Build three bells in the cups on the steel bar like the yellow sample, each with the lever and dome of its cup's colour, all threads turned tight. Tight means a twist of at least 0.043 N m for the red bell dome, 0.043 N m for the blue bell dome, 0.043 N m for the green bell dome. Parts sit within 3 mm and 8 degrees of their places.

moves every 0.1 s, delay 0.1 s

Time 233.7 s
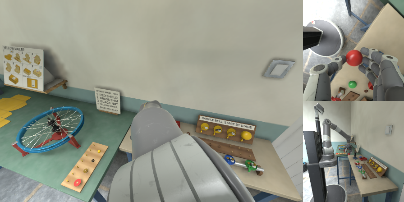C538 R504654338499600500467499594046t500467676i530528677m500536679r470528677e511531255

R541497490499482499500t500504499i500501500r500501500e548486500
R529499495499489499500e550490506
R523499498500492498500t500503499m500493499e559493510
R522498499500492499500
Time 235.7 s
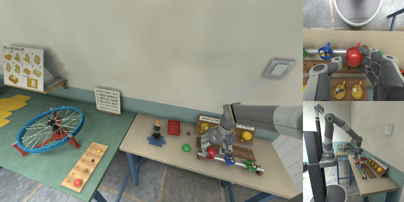C538 R584657339500600499405500531045t500467676i530528677m500536678r470527677e576532259

Rt500506499m500492499
Rt500505499i500501500r500501500
Rm500493499
Rt500504499r500502500
Ri500501500
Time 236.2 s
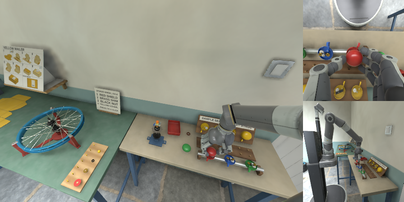C538 R584657339500600499405500531046t500467676i530528677m500536679r470528677e576532259

Rm500491498
hold
Rt500505499i500499500r500499500
R501501500t500507499m500490498
R501503499
R501505499501500500500t500506499m500491498e497499502
R502507499t500505499m500492498e496499504
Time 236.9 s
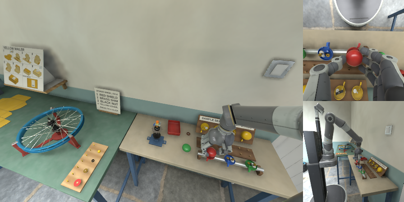C538 R584659339500600500405500531045t500467676i530528677m500536679r470528677e576532259

R501507500t500503499i500501500m500493498r500501500e498500505
R501507500m500493499e499501505
R501506500i500502500e499500504
R500504500t500504499i500501500m500492499
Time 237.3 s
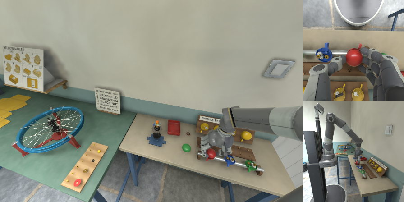C538 R585662339500600500405500531046t500466676i530529677m500536678r470528677e575532261

R500502500t500506499i500499500m500491498r500499500
Rt500507499
hold
Rt500505499m500493499
Rt500503499i500501500r500501500
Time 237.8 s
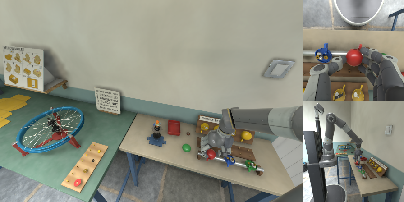C538 R585662339500600500405500531046t500467676i530529677m500536679r470528677e576532262

Rt500502499i500502500m500494499
Rr500502501
R500500500500503500500t500503499m500492498r500501500
R500500500500512500500t500505499i500499500m500491498r500499500
R500500500500523500500
R500499499500535500500
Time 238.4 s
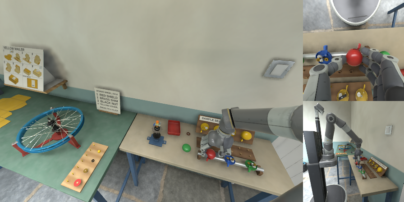C538 R585662339500600500412500548045t500467676i530529677m500536678r470528678e574532262

R500499499500543500500e496499500
R499498499500546500500t500505499e500500499
R499498499500548500500i500499500
R499499500500548500500t500505499
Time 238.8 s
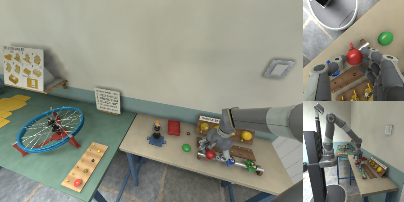C538 R584662338500600500463500593044t500468676i530529677m500535678r470528678e572531262

R499499500500548500500m500491498r500499500
R499499500500548500500t500505499
R499499501500548500500
R499499501500548500500
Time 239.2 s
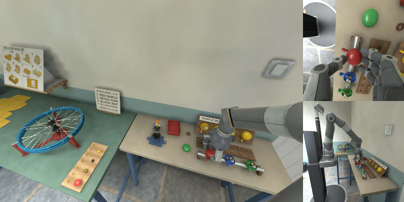C538 R584662339500600500535500594042t500468676i530528677m500534678r470527678e572531262

R500499501500548500500t500504499m500493499
R500500501500548500500
R500500501500548500500
R500500501501548500500
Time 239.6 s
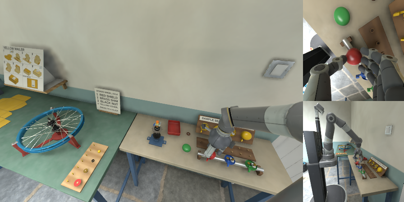C538 R584661339500600499584500554041t500469676i530528677m500533678r470527678e572531263

R501500500501548500500
R501500500500548500500
R501500500500548500500t500504499
R501500500500548500500
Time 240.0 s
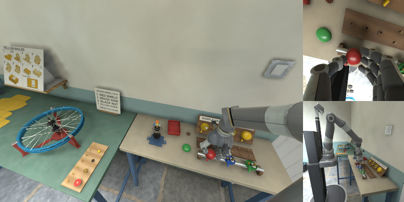C538 R584661339500600500599500484040t500469676i530528677m500532678r470527678e572531262

R501499499500548500500t500505499
R501500499500548500500
R500500500500548500500i500499500
R500500500500542500500r500499500
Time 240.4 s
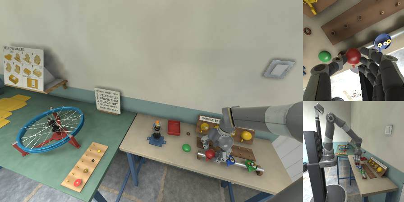C538 R584661339500600500563500422036t500470676i530528677m500529678r470527678e571531262

R500501500500532500500
R500501499500521500500t500504499i500499500m500497500
R500501499500510500500
hold
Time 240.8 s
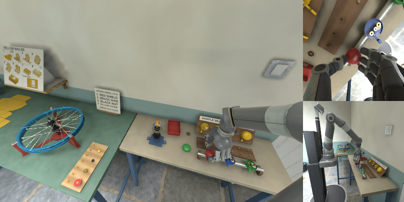C538 R584661339500600501524501403035t500471675i530527677m500529678r470526677e571530262

hold
R501498499498499500500
R503494498497499499500t500501500m500499500
R507493497495500499500t500499500i500501500m500502500r500501500
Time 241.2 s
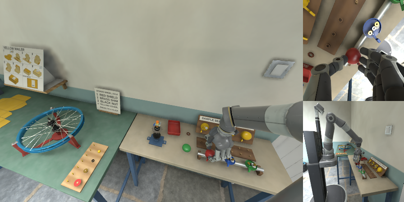C538 R585660339500600499523499403032t500472675i530526677m500527678r470526677e571531262

R509493496494500498500t500497500i500502500r500502500e514505501
R511495495494500498500r500503500
R508498495t500497500i500502500
hold
